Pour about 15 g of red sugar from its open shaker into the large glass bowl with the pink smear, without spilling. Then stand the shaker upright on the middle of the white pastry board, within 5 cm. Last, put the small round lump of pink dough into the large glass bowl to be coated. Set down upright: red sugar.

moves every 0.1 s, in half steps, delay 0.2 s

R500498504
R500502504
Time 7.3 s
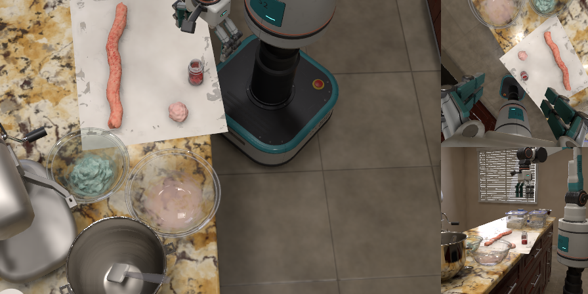C565 R503803459500600500425500566120e558704560

R499516502e497518497
R499534502e498536495
R501544503e497544497
R500544504e497542497
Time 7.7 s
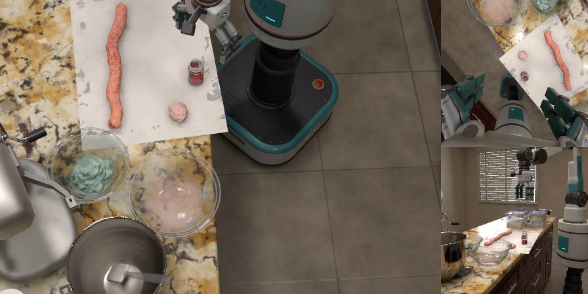C565 R503809459500600500425500566120e558708560

R500540504e497540497
R498532504e499540497
R499518502e501534503
hold
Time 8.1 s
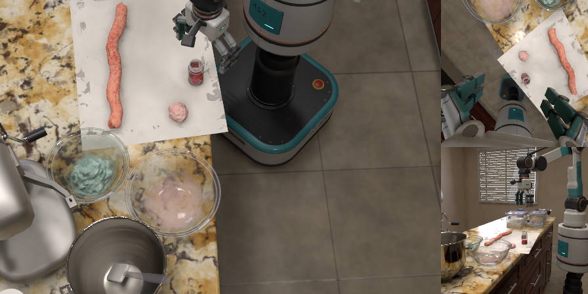C565 R503817459500600500425500566120e558717560

hold
R500498504
hold
hold
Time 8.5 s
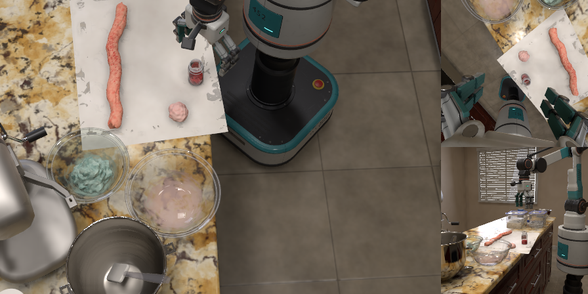C565 R503818459500600500425500566120e558719560

R502500505501494498500
R504506506503486497500
R507510505506478496500
R508514506509472495500
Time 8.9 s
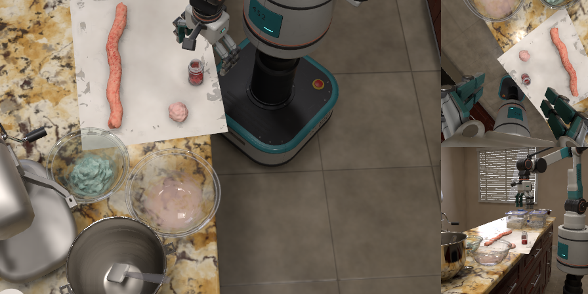C565 R503819460501600502421500562120e558719559

R510516508509470493500
R510516508509468493500
R510516508511466494500
R510516506512466496500
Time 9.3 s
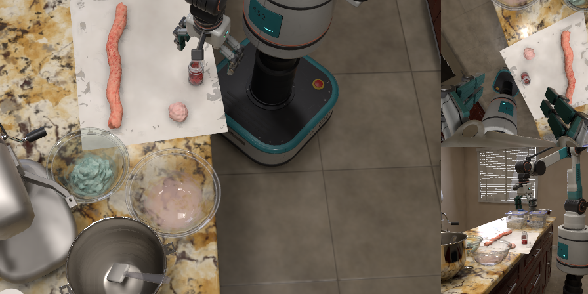C565 R506824461505599510408500538120e556720555

R508516506512468496500
R510516508512468496500
R510516508512468498500
R510516508513468499500
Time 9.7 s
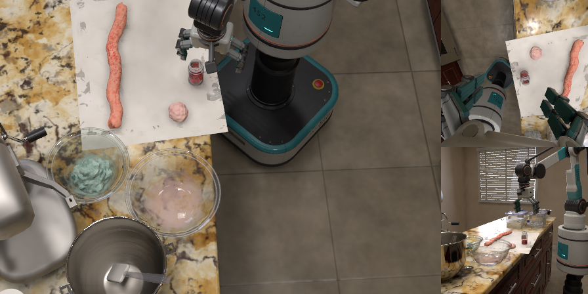C565 R508827461504598519401500517120e554722550

R510518508513468499500
R510518506515468500500
R510516508514468502500
R510516508514468504496
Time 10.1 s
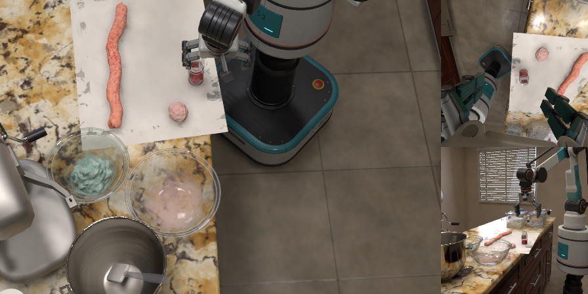C565 R510832463498595530400500491120e553723544

R510518508516470504500
R510518506516470504494
R510520506516468504500
R510518508515468506500
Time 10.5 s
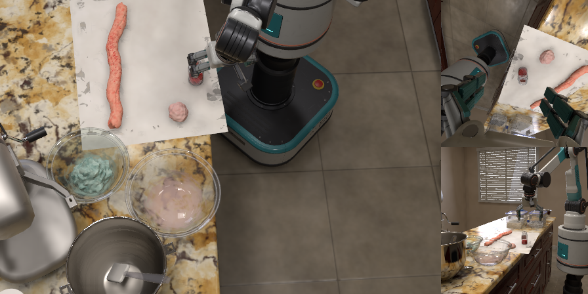C565 R512836464486591539406500467114e554725539

R510518508516470509497
R510520508516472509494
R510520506515470511500
R508520506515470511500
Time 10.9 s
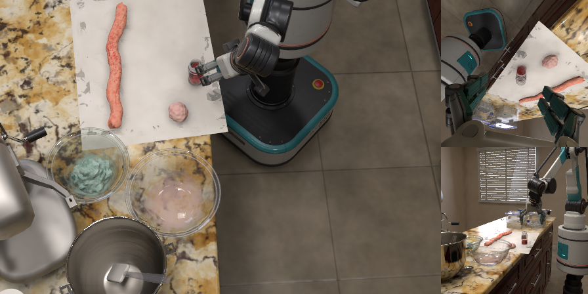C565 R514841465471585545416500445108e556726534

R508520508514472512497
R504524510515472515494
R500530511515474517500
R495536511516476518497
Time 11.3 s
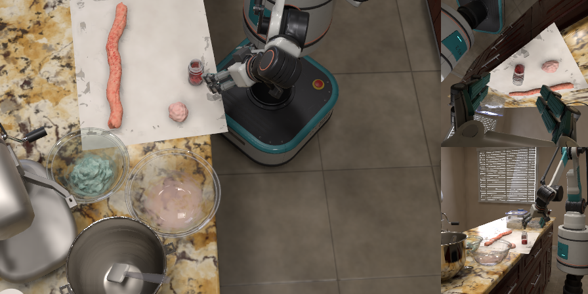C565 R516847466452575546431500428102e559729528

R489540515516480520500
R485540515515484521500
R483536515514488519500
R483532515511490515497
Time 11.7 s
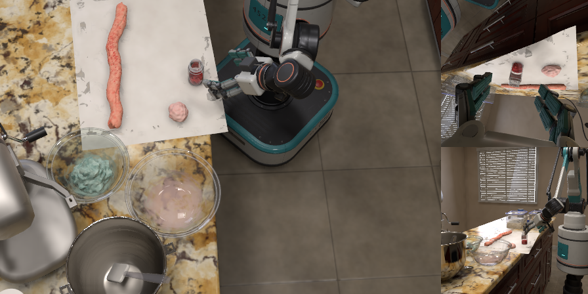C565 R513857469433559545445500417099e561735516

R486526514507494514500
R489518511504496510500
R493508506
R498500504502500501500
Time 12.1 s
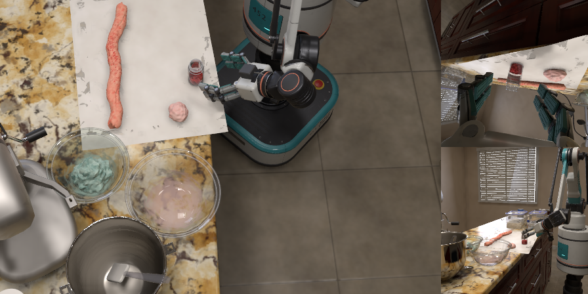C565 R510863471426550544449500414096e561742507

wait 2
R499498502
hold
R498496504
hold
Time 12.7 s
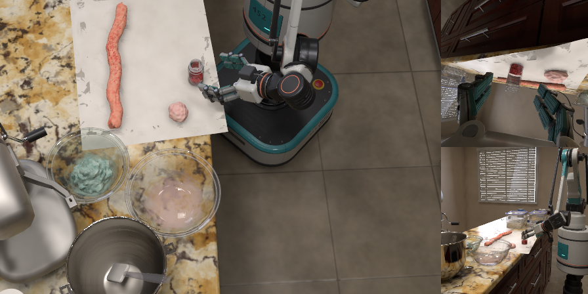C565 R510863471426550545449500414096e561743506

hold
hold
R487504510500500500491
R475514518500500500478
R464522524
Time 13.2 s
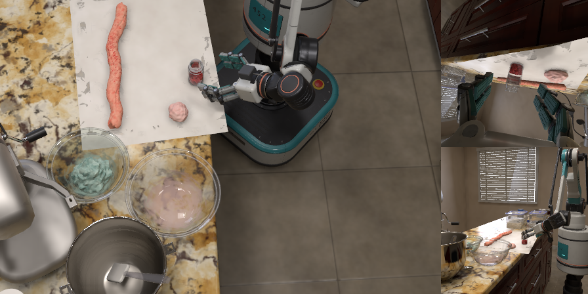C565 R510863471426550545449500414096e560743506

R457526525498500499473
R459524526
R464520524500500500500
R473516519
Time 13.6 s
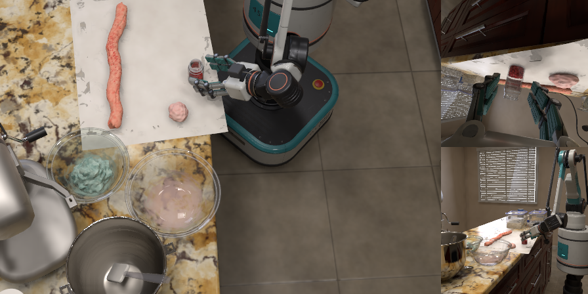C565 R501868476426550545449500414068e555746504

R481510514
R490504509
R498500504500500500497
hold
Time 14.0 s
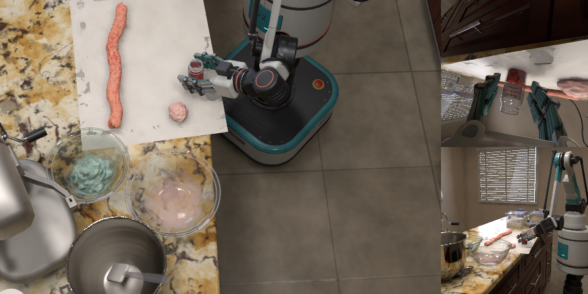C565 R496872479426550545448500414068e552748502

R501496503500500500466
hold
hold
hold
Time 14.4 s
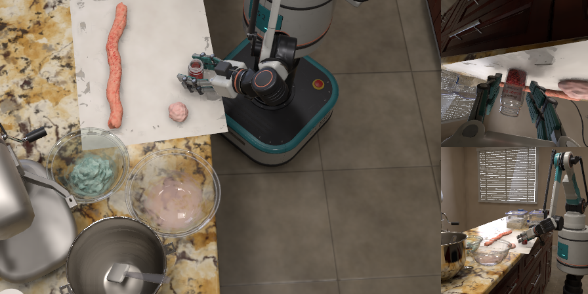C565 R496872479426550545449501414043e552748502

R499496502
R499482502
R498464499500500500490
R498452499
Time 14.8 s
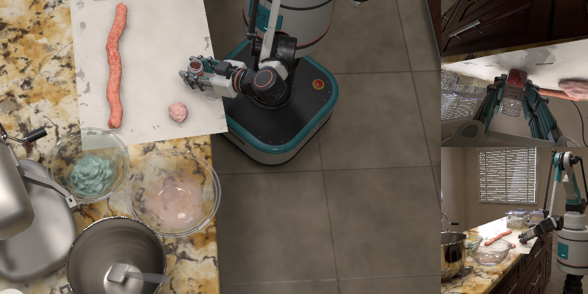C565 R496871479426550545448501414040e552747503

R500452500
R500470500
R500490500499500502500
hold
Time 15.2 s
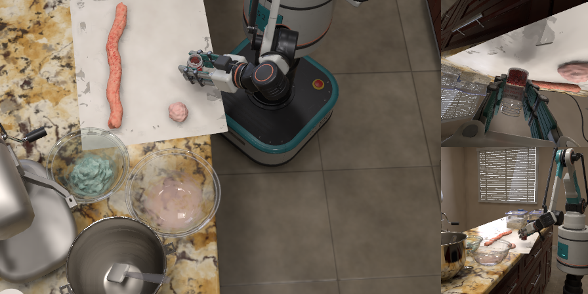C565 R496862479426550545448501414040e553740510

hold
hold
hold
hold
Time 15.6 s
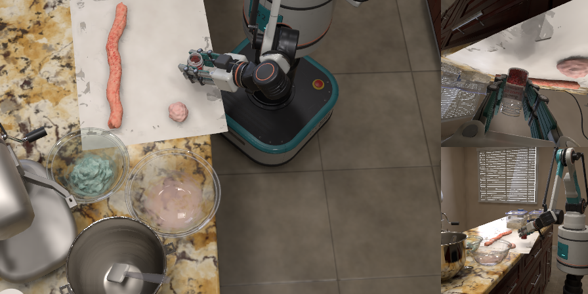C565 R496862478426550545448500414040e554741510

R498474484498500499500
R498452462497500497500
R501444440496502494500
R502448423495504491500
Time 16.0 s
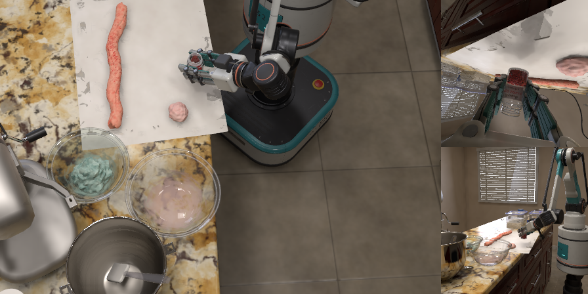C565 R495857474427551545448500415040e554738513

R503456410493506491500
R502466406491506490500
R504474402490506487500
R506480401489508485500
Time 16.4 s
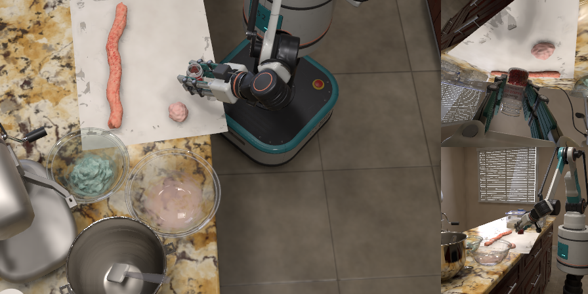C565 R496849457432558546444500417040e555738513

R506484401487508484500
R506486401485508483500
R506488401484506482500
R505490398482506480500
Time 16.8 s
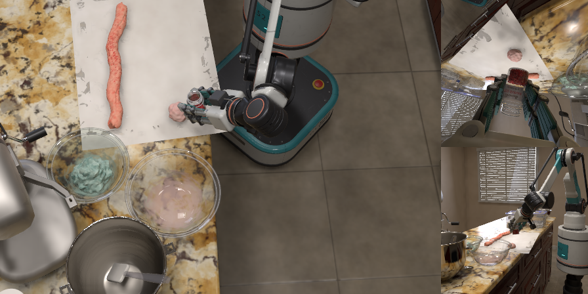C565 R498845434443569545439501421040e553744506

R503494399480506476500
R499496402478506476500
R498498410474504474500
R497500419472504473500
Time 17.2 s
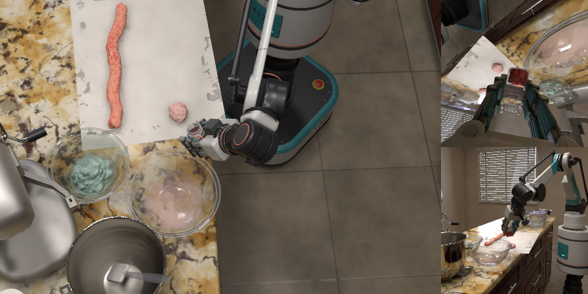C565 R499843411457582538435501424040e549752498

R495502429474504474500
R495504435474502474500
R495504439472500473500
R493504443473500471500
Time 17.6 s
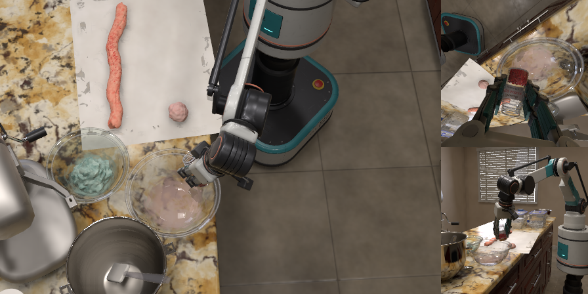C565 R498844393476594523433501426040e544759493

R495506450473502471500
R495506459472502473500
R497506471472500473500
R497506481474500474500
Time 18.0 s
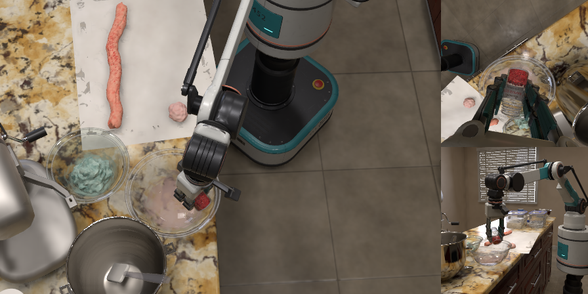C565 R498845381497600504432501427040e538763493

R499506491475502472500
R499506497475500472500
R499506502474500474500
R498508504474500474500
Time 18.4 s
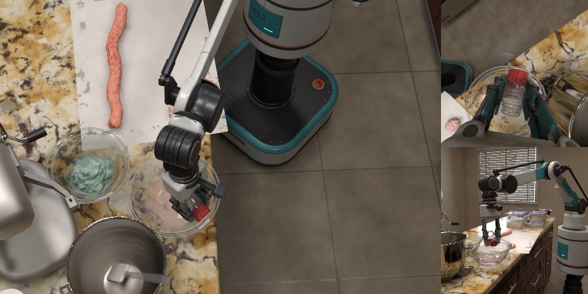C565 R498847376517598485432501427040e532760496

R498508504475500472500
R498508504475500472500
R496508505475500472500
R495504507475500472500
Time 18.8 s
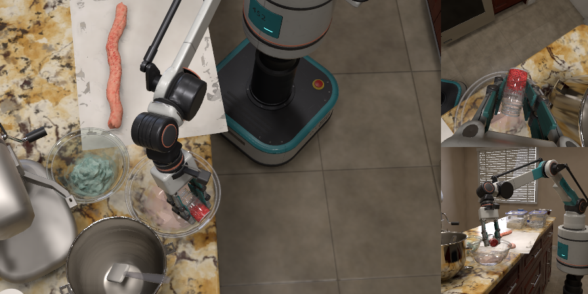C565 R498849376535588467432500427040e527759500

R495498507475500472500
R494492508474500474500
R494488508476500475500
R492488508478500476500
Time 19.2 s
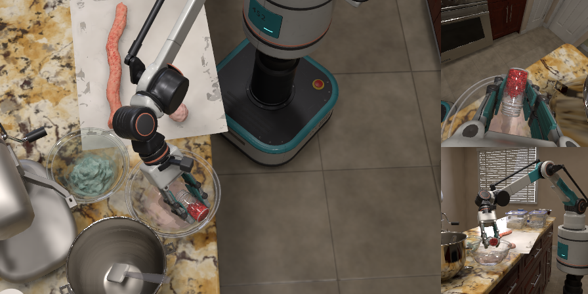C565 R497850377552571452432500427040e522760502

R495490507481500479500
R495490507484500482500
R498492506488500486500
R498494506490500492500
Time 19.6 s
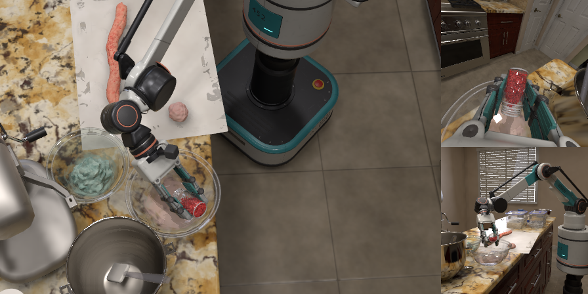C565 R496848378562553442432500427040e517763503

hold
hold
hold
hold
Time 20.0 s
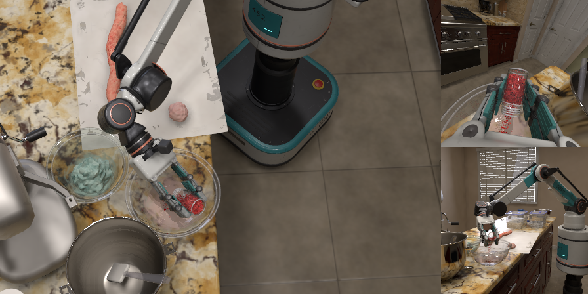C565 R495848378565546439432500427040e516764503

hold
hold
hold
hold
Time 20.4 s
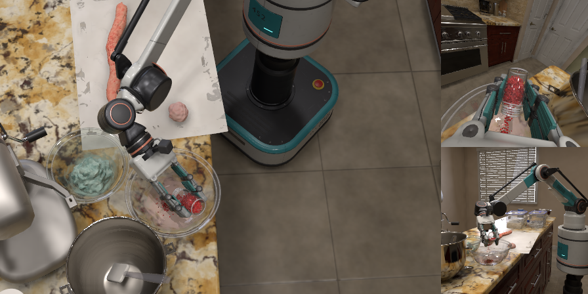C565 R495848378565546439432500427040e516764503

hold
hold
hold
R500494504
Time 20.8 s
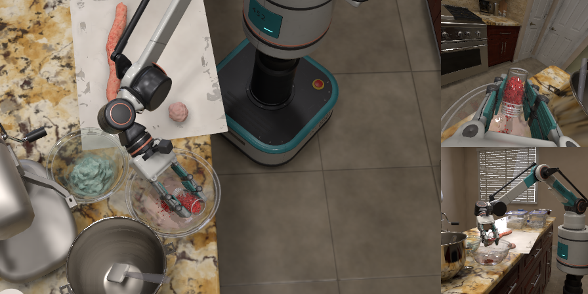C565 R495848378565546439432500427040e516764503

hold
hold
hold
hold
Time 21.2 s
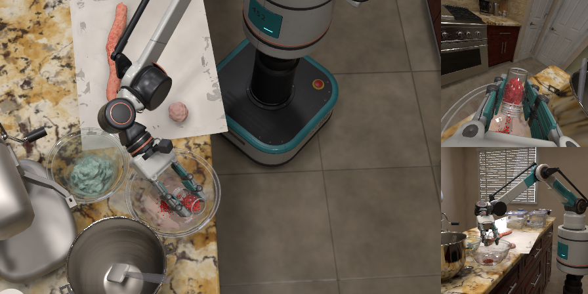C565 R496847378565546439432500427040e516764503

hold
hold
hold
hold
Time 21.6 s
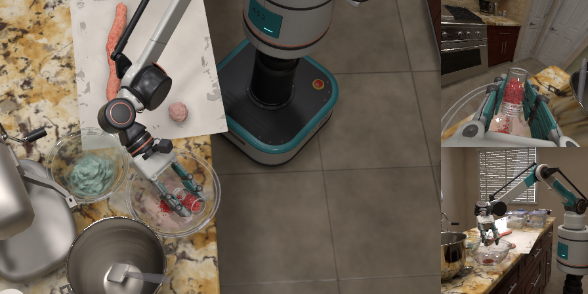C565 R496847378565546439432500427040e516764503

hold
hold
hold
hold
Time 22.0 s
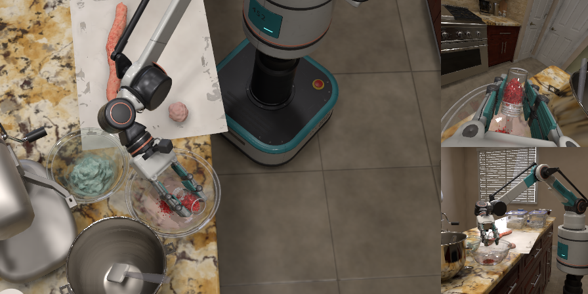C565 R496847378565546439432500427040e516764503

hold
hold
hold
hold
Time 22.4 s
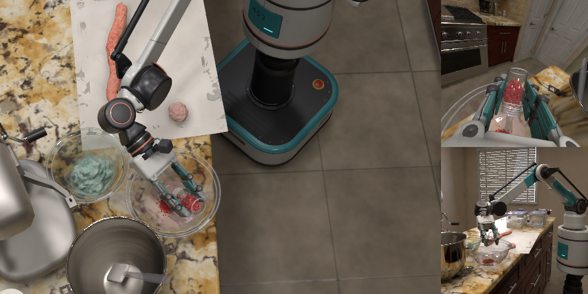C565 R496847378565546439432500427040e516764503

hold
hold
hold
hold
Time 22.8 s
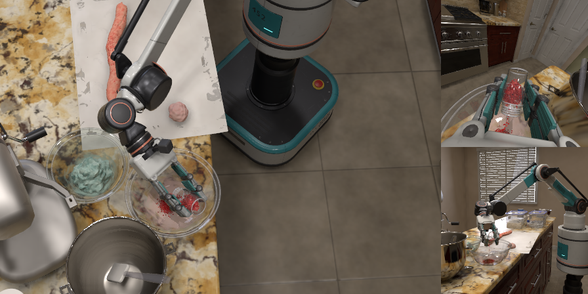C565 R496847378565546439432500427040e516764503

hold
hold
hold
hold
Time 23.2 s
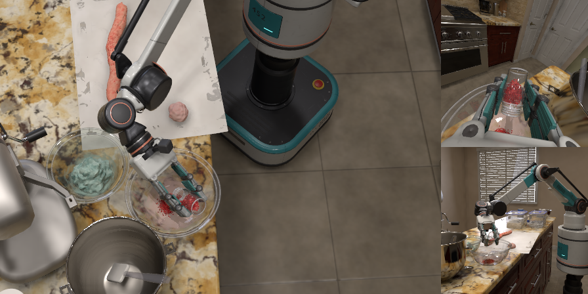C565 R496847378565546439432500427040e516764503

hold
hold
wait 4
R499494502497500497500
R498480506488500486500
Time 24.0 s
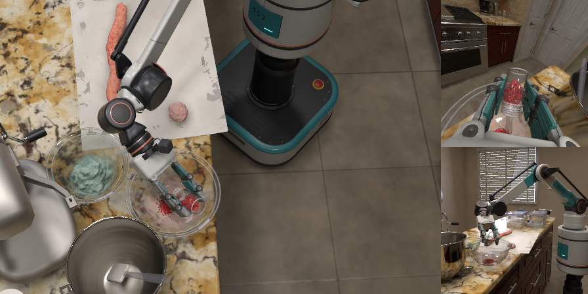C565 R496847378565546439432500427040e516764503

R494470508482500482500
R498490506495500496500
R504518500512498512500
R505518498512500514500
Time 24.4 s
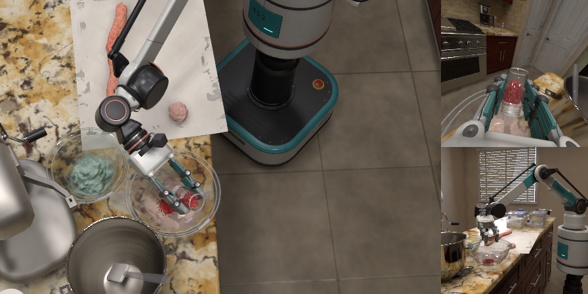C565 R495845379567539437432500427040e514765503

R502504501506500507500
hold
hold
hold
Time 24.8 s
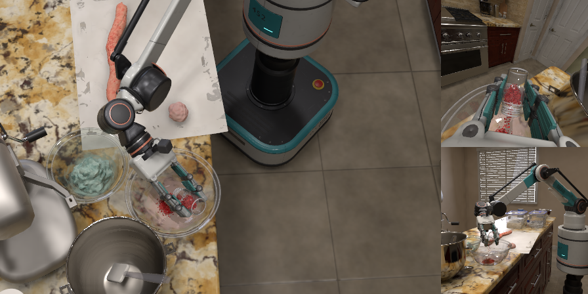C565 R496847378565545440432500427040e516764503

hold
hold
hold
hold
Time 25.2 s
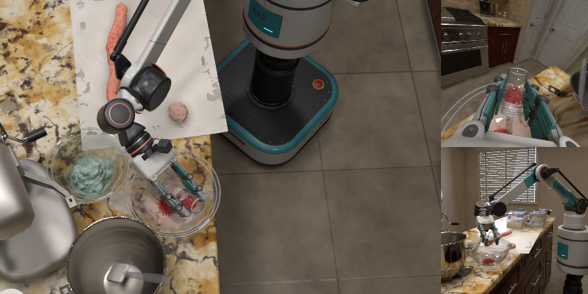C565 R496847378565545440432500427040e516764503

hold
hold
hold
hold
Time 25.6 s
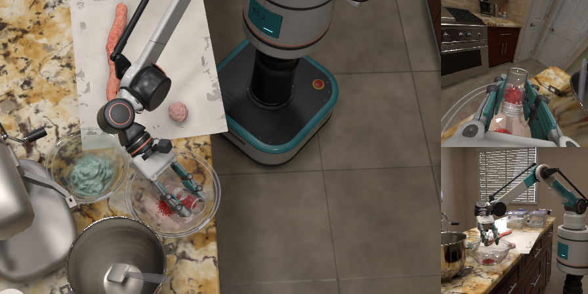C565 R496847378565545440432500427040e516764503

hold
R501496503505500504500
R502498501511500511500
R503498499516500520500
R504498500520500524500
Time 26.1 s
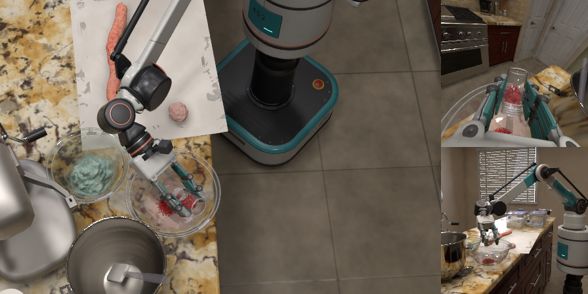C565 R496848378563552442432500427040e517763503

R504498500524500525500
R504498500523502527500
R504498500525502528500
R504498500525500528500
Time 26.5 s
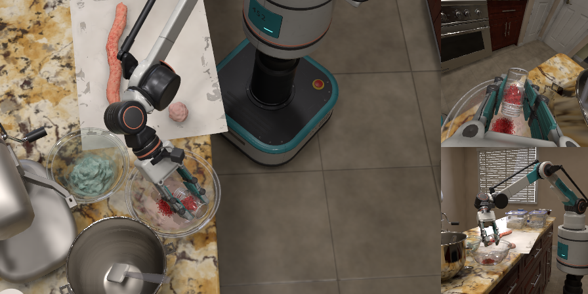C565 R497848377550573454432500427040e522759503

R503498499525500528500
R504498502525500528500
R501492507523500527500
R499488513523500527500
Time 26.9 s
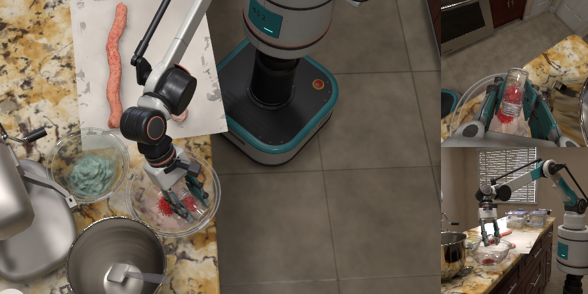C565 R497848377533590470432501427040e528758500

R497484518525500528500
R493482521525500528500
R493482523525500528500
R493482527525500528500
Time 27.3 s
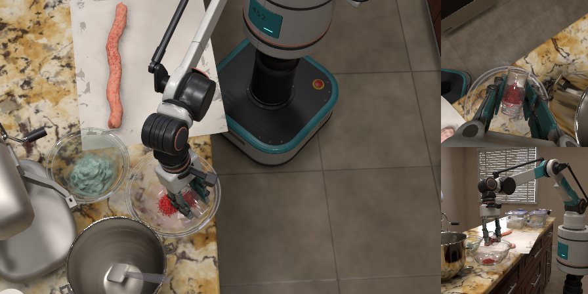C565 R496846380516598486432500427040e533758498

R489484537525500528500
R486486550526502526500
R481490568528504527500
R476492583527504529500
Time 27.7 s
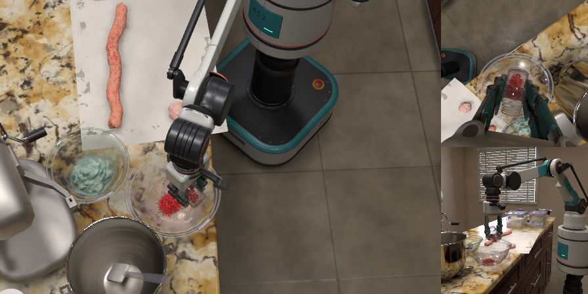C565 R494843387495600505431500427040e538757497

R473494597526504526500
R470496604527504524500
R466496607527504524500
R468498608526506526500
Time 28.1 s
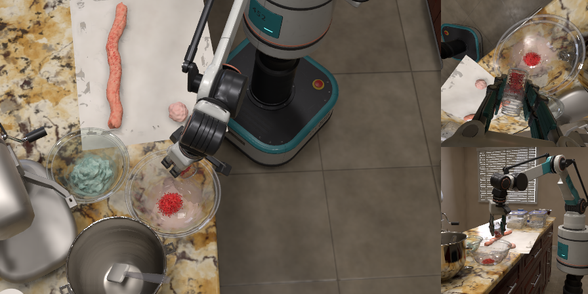C565 R487842410473593526429500429040e541750503

R468498608527506524500
R468498608526506522500
R468500608525506519500
R470500609523506518500
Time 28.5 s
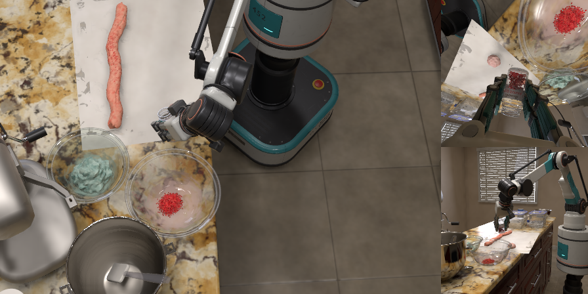C565 R481842430461582542427500432040e542744509

R470500609521506517500
R470502609518506514500
R470504609516506513500
R470506609516506513500
